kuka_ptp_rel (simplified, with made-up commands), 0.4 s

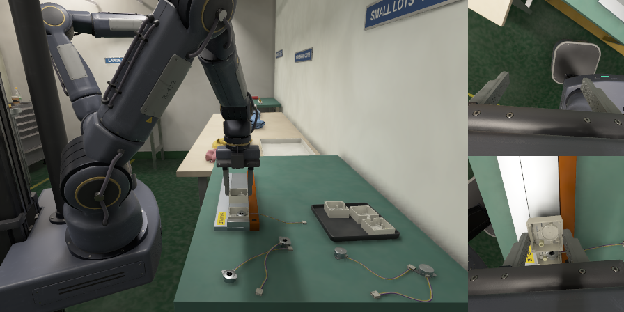R joints -2 32 24 114 -40 53 -11, 386 -95 947, -1 -1 -100, 90 -43 0, 50. L joints 6 -14 1 101 -20 91 -6, 290 339 1184, 0 0 -100, 0 -100 0, 110. Torso joints 538. Base. Camera 106 -736 1259, 37 88 -29, 92 -39 -2

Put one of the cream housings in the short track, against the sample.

R: PTP_REL {A1 -0.08, A2 2.77, A3 -2.27, A4 1.59, A5 -3.17, A6 -4.14, A7 2.06}
R: GRIP(47.4)
